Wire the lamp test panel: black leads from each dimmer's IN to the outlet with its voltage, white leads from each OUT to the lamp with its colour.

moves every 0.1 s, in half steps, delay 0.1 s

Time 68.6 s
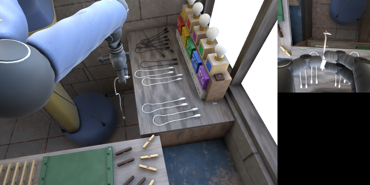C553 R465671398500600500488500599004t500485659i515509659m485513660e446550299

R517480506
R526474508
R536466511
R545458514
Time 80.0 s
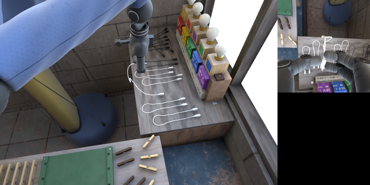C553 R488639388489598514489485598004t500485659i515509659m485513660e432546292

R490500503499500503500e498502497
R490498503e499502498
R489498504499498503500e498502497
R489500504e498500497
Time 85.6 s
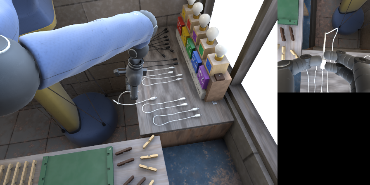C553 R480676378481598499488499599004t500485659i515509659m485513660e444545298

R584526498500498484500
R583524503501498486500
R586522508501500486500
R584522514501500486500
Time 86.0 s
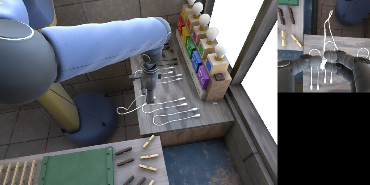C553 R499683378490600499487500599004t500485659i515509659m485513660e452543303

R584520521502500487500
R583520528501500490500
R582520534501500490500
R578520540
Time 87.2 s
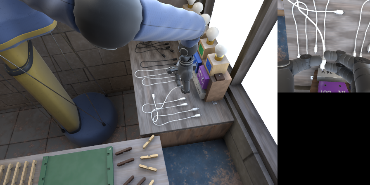C553 R539695398499600500487500599004t500485659i515509659m485513660e483545329

hold
hold
R497496502499500498500
hold
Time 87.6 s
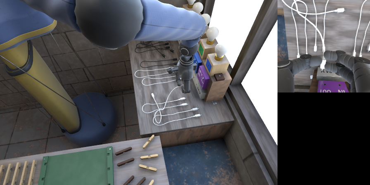C553 R539695398500600500487500599004t500485659i515509659m485513660e483545330

hold
hold
hold
hold
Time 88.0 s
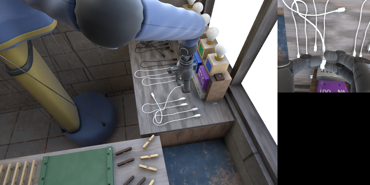C553 R539695398500600500487500599004t500485659i515509659m485513660e483545330

R503498505
R512502509501498497500e507520508
R527510515501494495500
R538516518500490493500e512524516
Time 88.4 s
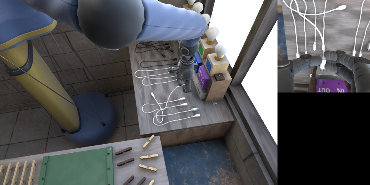C553 R542696399501600500485500599004t500485659i515509659m485513660e484547331

R545518518501488490500
R540520514501490490500
R529514511500494493500
R517506506
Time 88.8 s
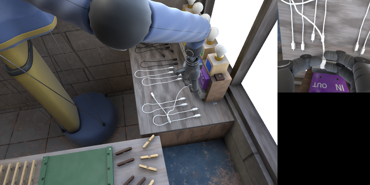C553 R551700402506600501479500598004t500485659i515509659m485513660e486550334

R505500501
hold
hold
hold
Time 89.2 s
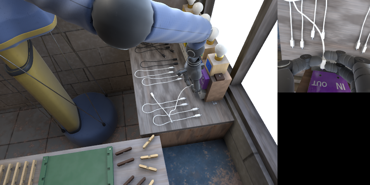C553 R552701402507600501478500598004t500485659i515509659m485513660e487551335

R503496501
R506496503499502503500
R509496504500502504500
R508496502500502504500
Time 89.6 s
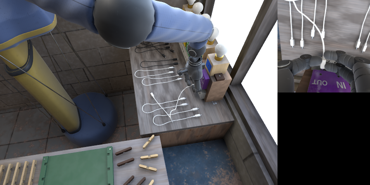C553 R554701403506600501479500598004t500485659i515509659m485513660e488551337

R507496500498502504500
R508494502498502504500
R509494504
R506496503
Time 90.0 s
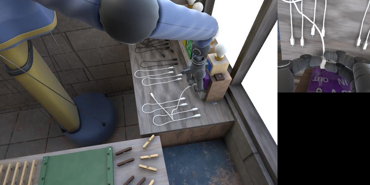C553 R556701403503600500480500598004t500485659i515509659m485513660e490551340

R505498501
R505496501
R504496502
hold
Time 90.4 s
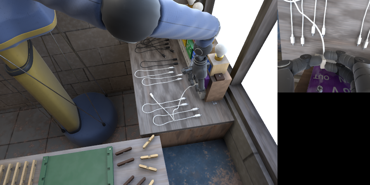C553 R557701403503600500480500598004t500485659i515509659m485513660e491551341

hold
hold
hold
hold
R504494502
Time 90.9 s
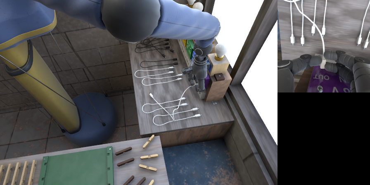C553 R557701403503600500480500598004t500485659i515509659m485513660e491551341

R506494503
R509496504
R510496506
R510494506
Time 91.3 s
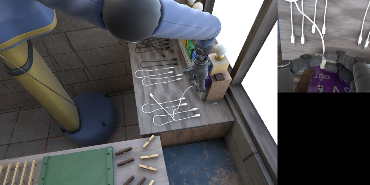C553 R558701403503600500480500598004t500485659i515509659m485513660e491551341

hold
hold
hold
R512494505
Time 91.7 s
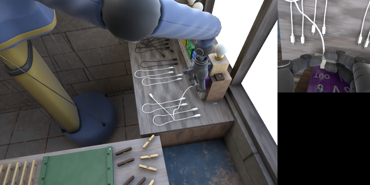C553 R558701403503600500480500598004t500485659i515509659m485513660e492551342

R517494506
R515494505
hold
hold
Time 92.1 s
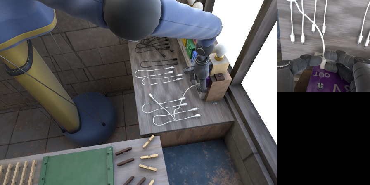C553 R559701403503600500480501598004t500485659i515509659m485513660e492552342

hold
R514494504
R515494505
hold
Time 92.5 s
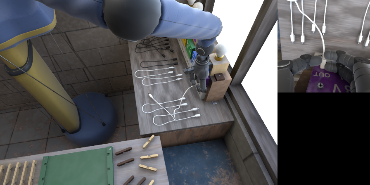C553 R559701403503600500480501598004t500485659i515509659m485513660e492552342

hold
R517490506500500507500e519498528
R519490505500500512500e525494539
R517490506500500504500e516498523
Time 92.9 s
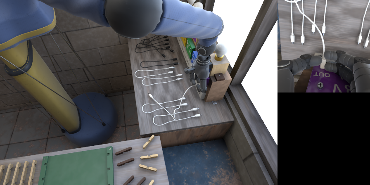C553 R559701403499600500480500598004t500485659i515509660m485513660e493551344

R517492506500500493500
R516494504503502485500t500519488i500485491m500484492
R516496504503502482500
R516494504501500495500
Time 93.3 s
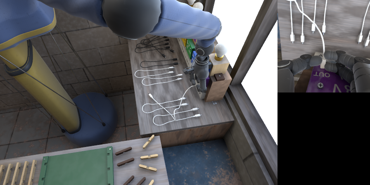C553 R559701403505600501481500598004t500485659i515509659m485513660e492551342

R519494505500500507500
R518494508
hold
hold
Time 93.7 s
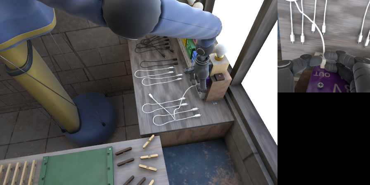C553 R559701403503600500481500598004t500485659i515509660m485513660e492551343

R497496499500500500500
hold
hold
hold
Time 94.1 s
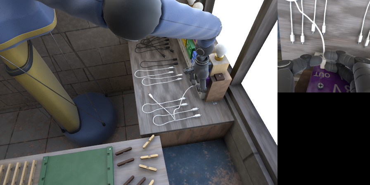C553 R559701403503600500481500598004t500485659i515509660m485513660e492551342

R496494500
hold
R496496500
hold
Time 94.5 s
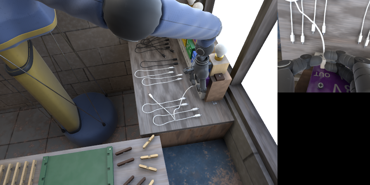C553 R559701403503600500481500598004t500485659i515509660m485513660e492551341

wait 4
R496496500
Rt500517488i500487492m500485492
Rt500509493i500495496m500493495
Rt500498498i500506500m500503499
Rt500493499i500511500m500508499
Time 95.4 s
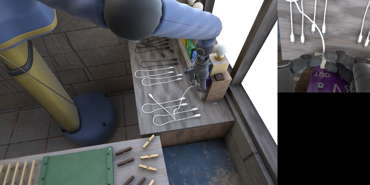C553 R559701403503600500481500598005t500484659i515510659m485514660e492551341

Rt500493500i500512501m500508500
Rt500494501
R498496501t500498501i500503501m500502501
hold
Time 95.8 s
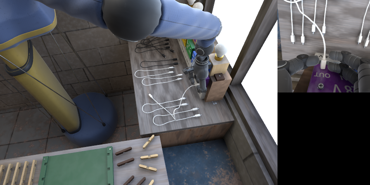C553 R559701403503600500481500598021t500478659i515521660m485521660e491551341

R501496502t500501500i500499500
R506496503
R505494504
R492492502
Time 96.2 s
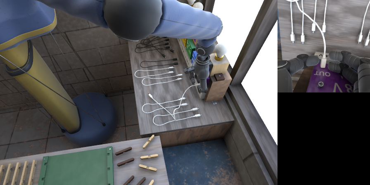C553 R560701403503600500480500598020t500478659i515521660m485521660e492551342

R484484504
R477476508500500500500
R469472527
R460472555500498500500
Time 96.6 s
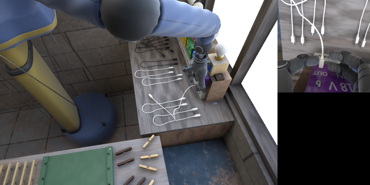C553 R556697405503600501480500598020t500478659i515521660m485521660e490549340

R457482585499496503500e522496534
R462498610499496503500e541506564
R471512625499496503500e547516582
R478520626e546526589
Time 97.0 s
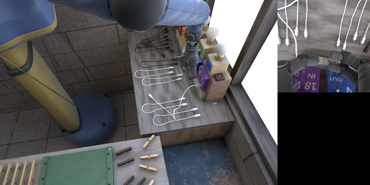C553 R548697427502600500478501597020t500478659i515521660m485521660e498550351

R480522627501496502500e547526598
R480532622e542532598
R486530621500496500500e537532596
R487536614500496500500e532538599
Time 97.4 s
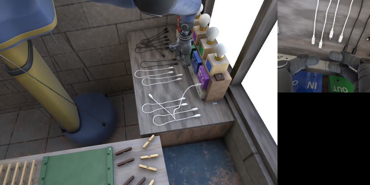C553 R545703453501600500475500597020t500478659i515521660m485521660e507555372

R489538594501496502500e523540588
R493530564e513530559
R493522536502498499500
R496508514
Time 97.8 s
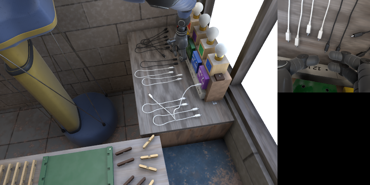C553 R544711468500600500473500596020t500478659i515521660m485521660e511561386

hold
R497496499500500500500
hold
R496502500
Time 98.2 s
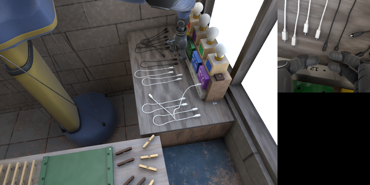C553 R544711469500600500473500596020t500478659i515521660m485521660e511562386

R488512500501500497500
R478526499500500493500
R470538496501500490500
R470544496504500491500
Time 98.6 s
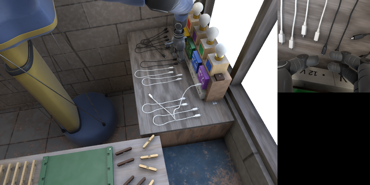C553 R541717468504600500473501596020t500478659i515521660m485521660e510565385

R480538498503500494500
R490526499
R497516502e500510507
R497510499
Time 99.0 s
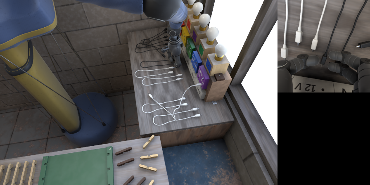C553 R538724468507600502473500596020t500478659i515521660m485521660e509569384

R496504493500504500500
R496500484500508500500
R497498479500512500500
R497498479500512500500
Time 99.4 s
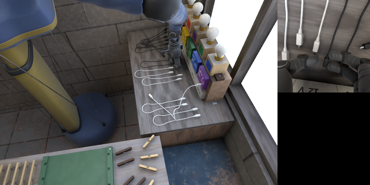C553 R538725465507600501478500598020t500478659i515521660m485521660e508570382

R496498481500510500500
R497500488
R498502497499502498500
R498504504
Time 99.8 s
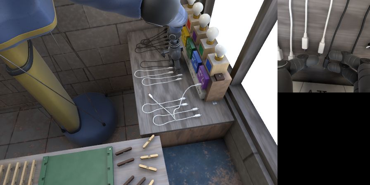C553 R538725462507600501483500598020t500478659i515520660m485521660e508570380

R497504506
R499502505
hold
hold
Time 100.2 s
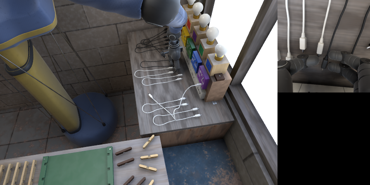C553 R538726463507600501483500599020t500478659i515520660m485521660e508571381

R497498502t500503500i500497501m500496500
R498498504t500505500i500495501m500495500
R497498506m500495500
Rt500504500i500495500m500495500
